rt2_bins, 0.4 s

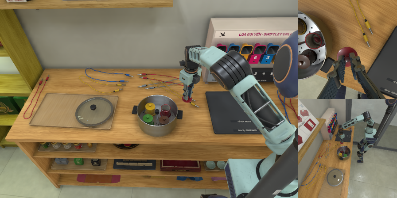R 501 283 155, 1 -1 -100, 66 -75 2, 14. Base. Camera -319 443 1006, 68 4 -73, 3 -100 -3

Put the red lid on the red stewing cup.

0 117 197 128 128 128 128 233 128 128 128
